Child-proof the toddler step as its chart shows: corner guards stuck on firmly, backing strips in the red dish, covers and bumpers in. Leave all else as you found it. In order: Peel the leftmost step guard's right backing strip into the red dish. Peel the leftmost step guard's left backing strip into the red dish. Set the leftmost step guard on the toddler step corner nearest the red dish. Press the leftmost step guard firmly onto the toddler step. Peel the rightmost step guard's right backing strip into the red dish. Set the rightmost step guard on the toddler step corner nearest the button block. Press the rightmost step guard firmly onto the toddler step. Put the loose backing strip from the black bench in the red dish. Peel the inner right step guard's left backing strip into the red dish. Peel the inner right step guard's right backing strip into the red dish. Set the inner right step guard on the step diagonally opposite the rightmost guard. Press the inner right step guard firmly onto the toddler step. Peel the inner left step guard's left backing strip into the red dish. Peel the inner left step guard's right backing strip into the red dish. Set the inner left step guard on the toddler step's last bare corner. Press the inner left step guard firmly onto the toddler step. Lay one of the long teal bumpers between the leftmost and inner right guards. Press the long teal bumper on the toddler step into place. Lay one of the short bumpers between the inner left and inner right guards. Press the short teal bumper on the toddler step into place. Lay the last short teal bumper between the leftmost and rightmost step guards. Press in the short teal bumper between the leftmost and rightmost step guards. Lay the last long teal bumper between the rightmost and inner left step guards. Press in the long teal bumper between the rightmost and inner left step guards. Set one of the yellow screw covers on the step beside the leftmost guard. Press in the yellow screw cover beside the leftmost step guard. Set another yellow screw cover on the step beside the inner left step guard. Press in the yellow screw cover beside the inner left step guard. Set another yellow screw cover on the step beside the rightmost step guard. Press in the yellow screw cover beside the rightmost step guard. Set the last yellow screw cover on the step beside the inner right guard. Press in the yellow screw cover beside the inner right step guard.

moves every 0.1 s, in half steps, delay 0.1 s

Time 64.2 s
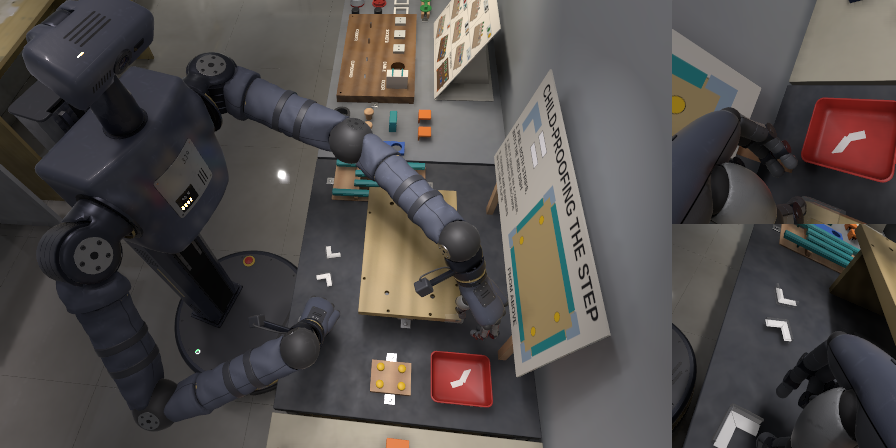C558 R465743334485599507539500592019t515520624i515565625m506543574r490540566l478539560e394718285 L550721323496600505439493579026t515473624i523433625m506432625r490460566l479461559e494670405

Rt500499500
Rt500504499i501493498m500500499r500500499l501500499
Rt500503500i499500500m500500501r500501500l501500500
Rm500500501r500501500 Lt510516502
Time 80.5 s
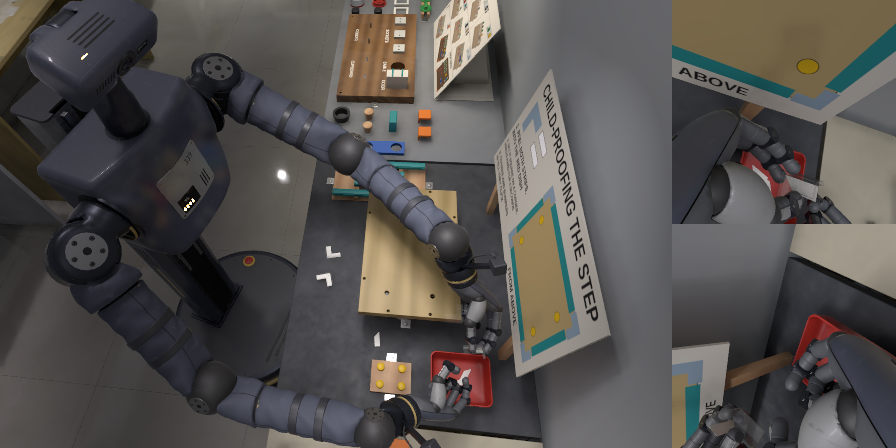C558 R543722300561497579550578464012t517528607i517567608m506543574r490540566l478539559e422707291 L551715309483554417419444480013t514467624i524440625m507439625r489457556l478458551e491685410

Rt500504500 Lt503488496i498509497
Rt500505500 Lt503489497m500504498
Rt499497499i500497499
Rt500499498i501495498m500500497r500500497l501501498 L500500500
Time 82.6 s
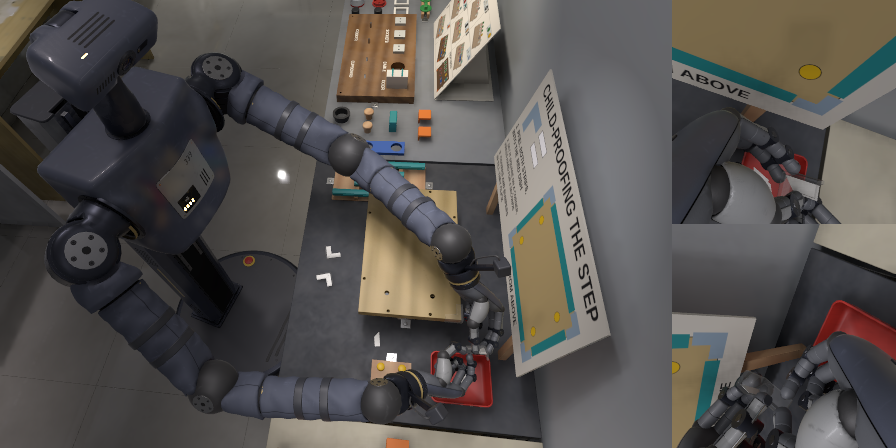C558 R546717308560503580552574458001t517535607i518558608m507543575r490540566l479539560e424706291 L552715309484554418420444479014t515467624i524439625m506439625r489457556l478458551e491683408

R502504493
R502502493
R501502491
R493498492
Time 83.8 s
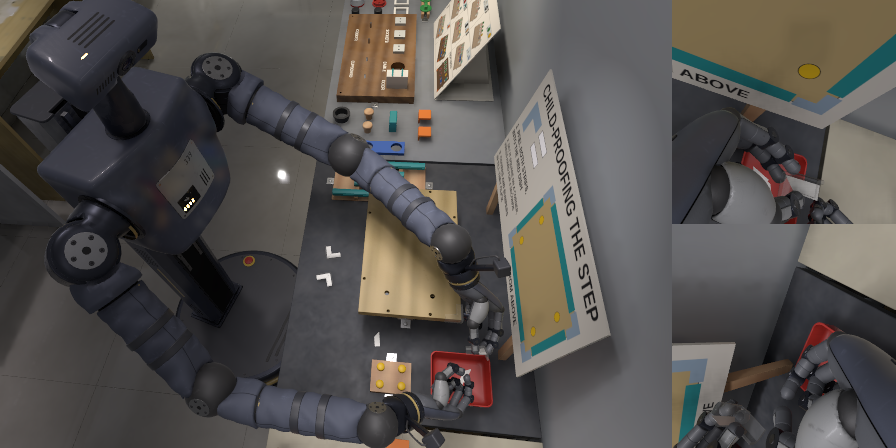C558 R544722299560503580552574458000t518536607i518558608m507543575r490540566l479539560e423706290 L552715309483554418420444479014t515467624i524439625m506439625r489457556l478458551e491683408

R501496502
R509482508
R515462516
R520446523
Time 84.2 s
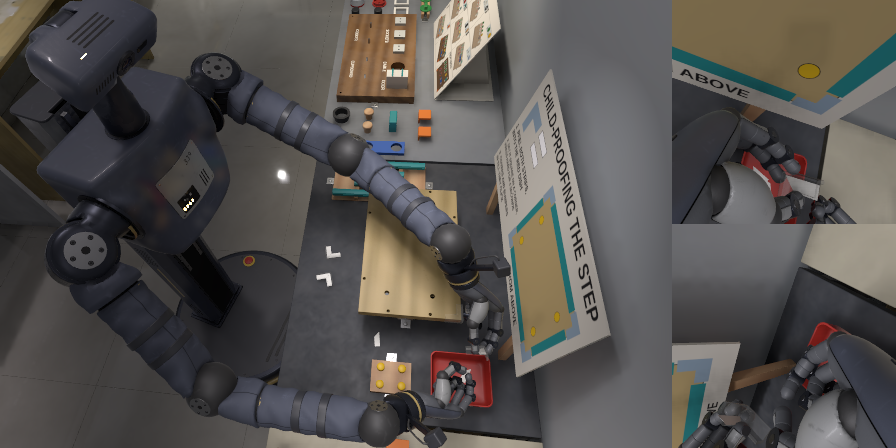C558 R545719300560503580552574458000t517536607i518558608m507543575r490540566l479539560e423705290 L552715309484554418420444479014t515467624i524439625m506439625r489457556l478458551e491683408

R522446525
R521468521
R521496514
R514508504
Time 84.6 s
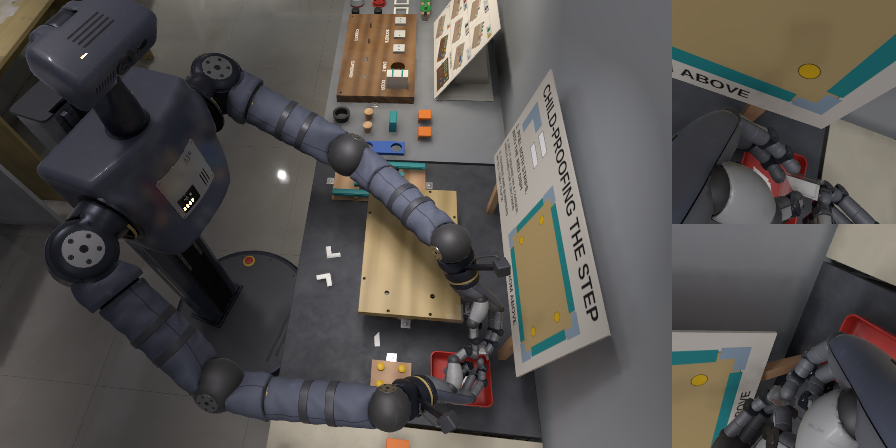C558 R549711305560504580552574458000t517536607i518558608m507543575r490540566l479539560e428701291 L551714309484554418420444479014t515467624i524439625m506439625r489457556l478458551e491683408

R506504498
R498504494
R498504494
R500506494
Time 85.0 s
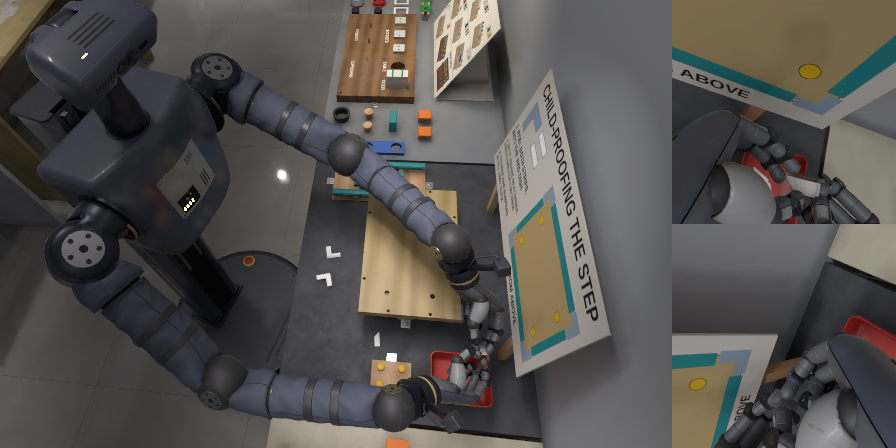C558 R550712304560503580552574458000t517535607i518558608m507543575r490540566l479539560e429701292 L552715309484554418420444479014t516467624i524439625m506439625r489457556l478458551e491683408

R500508494
R500508494
R500510494t500501499
R501510496
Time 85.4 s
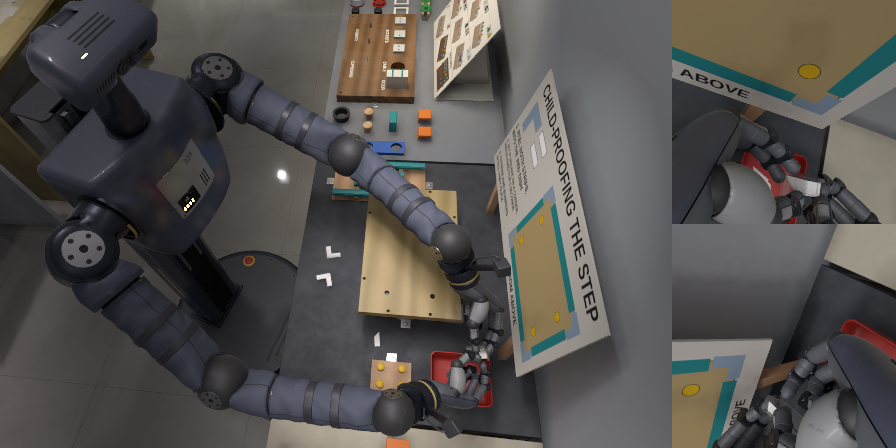C558 R551713303560503580552574458000t517535607i518558608m507543575r490540566l479539560e429701292 L552715309484554418420444479014t516467624i524439625m506439625r489457556l478458551e491683408

R501510498 Lt501488496m500503499
R501506498
hold
R498498501
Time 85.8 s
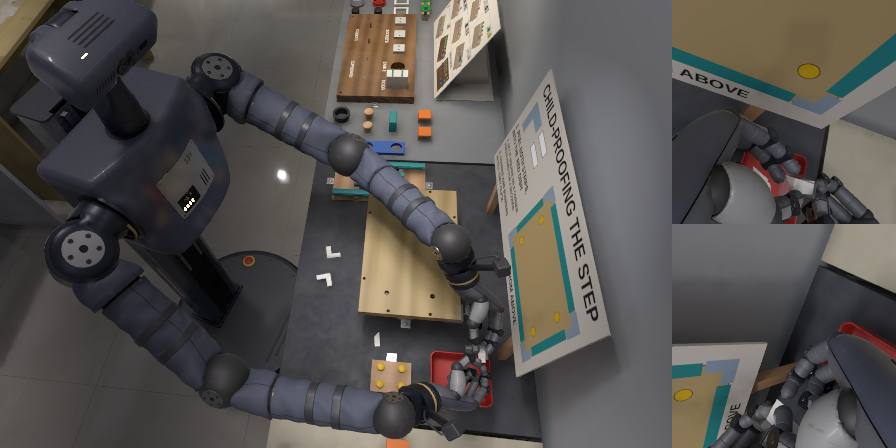C558 R551715302560503580552574458000t517536606i518558608m507543575r490540566l479539560e430701293 L552714309483554418420444479013t515467624i524439625m506439625r489457556l478458551e491683408

R497496503
R500496506
R505498509
R507498510
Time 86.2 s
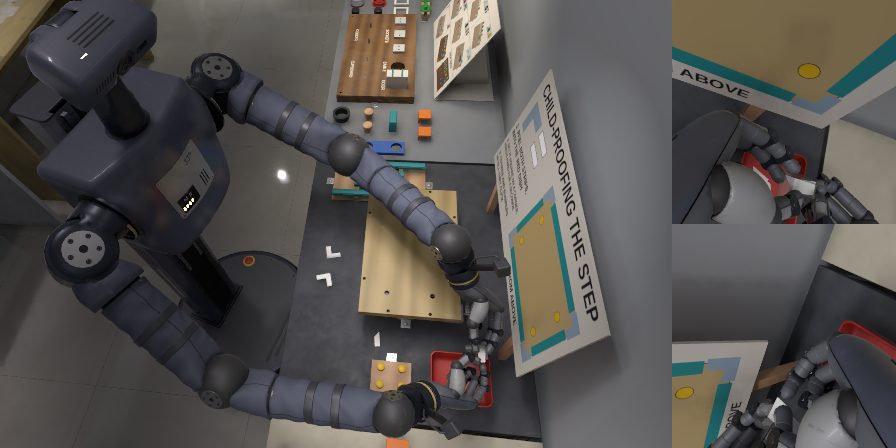C558 R551715303560504580552574458000t517536606i518558608m507543575r490540566l479539560e430701292 L551714309483554418420444479013t515467624i524439625m506439625r489457556l478458551e491683408

R506500506
hold
hold
hold
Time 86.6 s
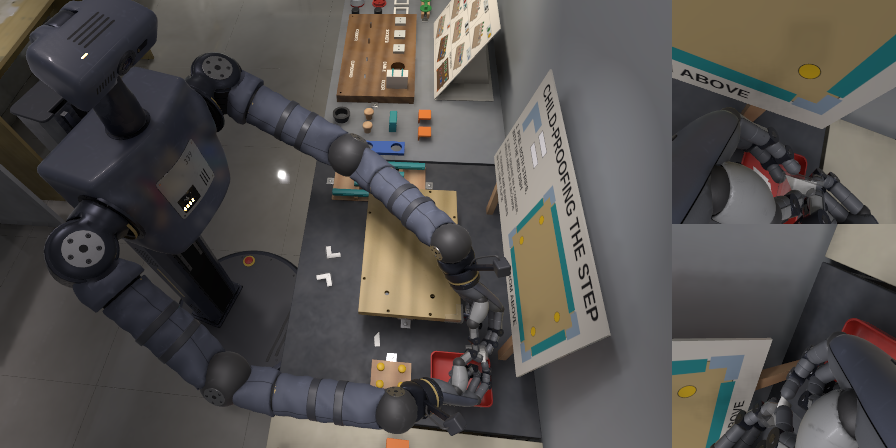C558 R552715304560503580552574458000t517536606i518558608m507543575r490540566l479539560e431700293 L552715309483554418420444479013t515467624i524439625m506439625r489457556l478458551e491683408

Rt500503500i500495500
hold
hold
Rt500500501i501496500
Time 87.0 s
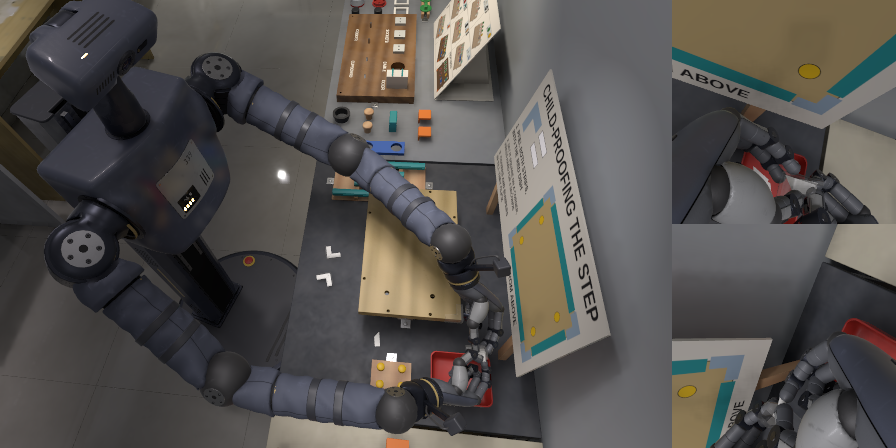C558 R552715304560503580552574458000t517538606i519555608m507543575r490540566l479539560e431700293 L552715309483554418420444479013t515467624i524439625m506439625r489457556l478458551e491683408

Rt501502498i501496497m500500499r500500499l500500499
Rt501507496i502493495m500500497r500500497l501500497
Rt501511493i502491493
Rt501510495i501491495m500500497r500500497
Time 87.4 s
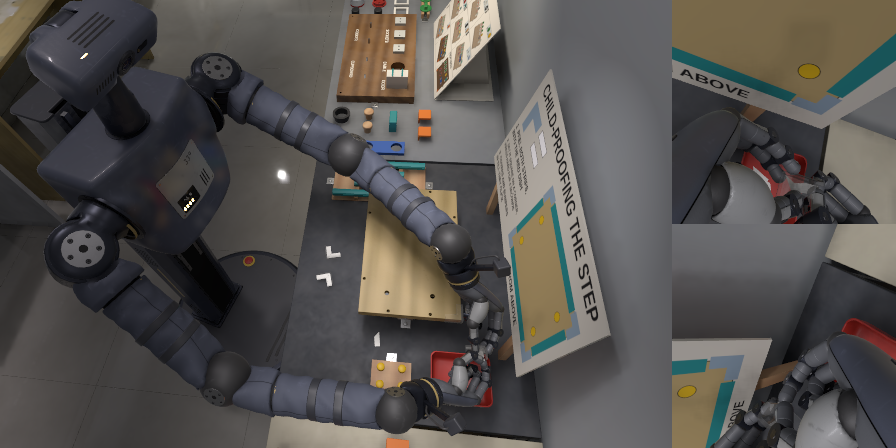C558 R552715304560504580552574458000t518540605i520552606m507543572r490540564l479539557e431700293 L552715309484554418420444479013t515467624i524440625m506439625r489457556l478458551e491683408

Rm500500497r500500497l501500497
Rm500500497
Rt502510495i501490494m500500497r500500497
Rm500500497r500500497l500500498
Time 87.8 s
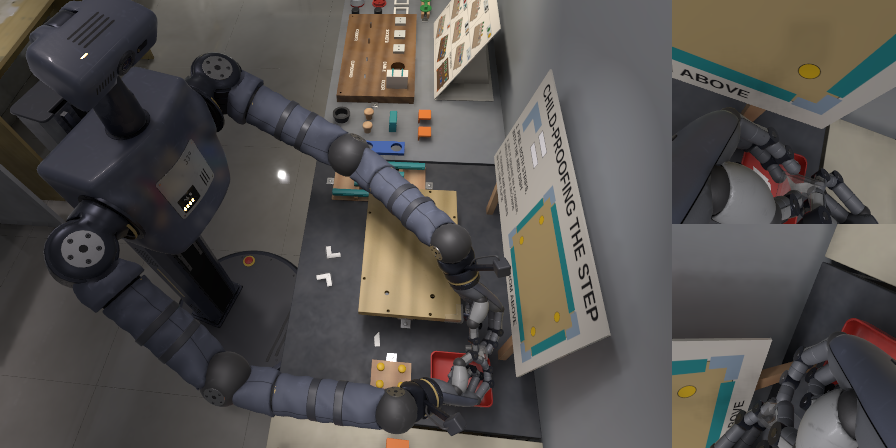C558 R552715304560504580552574458000t518540605i521551607m507543569r490540561l479539555e431700293 L552715309483554418420444479013t515466624i524440625m506439625r489457556l478458551e491683408

hold
Rt502511494m500500497r500501497l500501498
R498502494
R495506483
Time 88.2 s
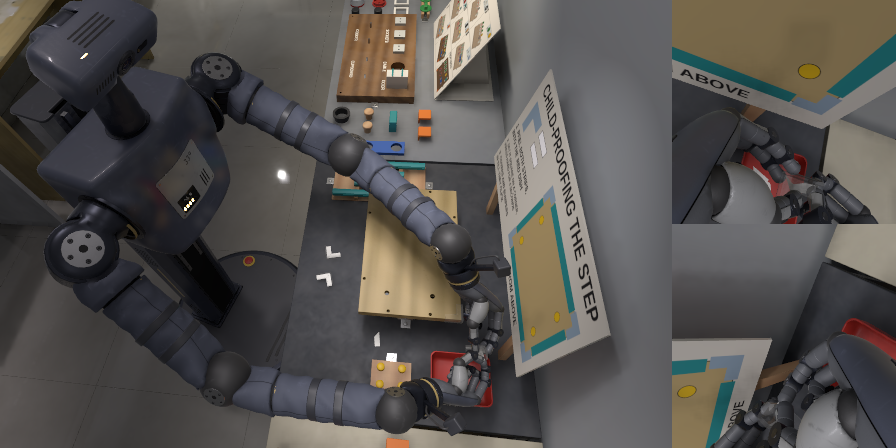C558 R552715304560503580552574458000t517540606i519552608m507543566r490540558l479540553e431700293 L552715309483554418420444479013t515466624i524440625m506439625r489457556l478458551e491683408

R491516469m500501498r499501499l500501499
R487528471488500510500
R484540488463500528500
R486554502449500537500m500501499r500501499l500501499
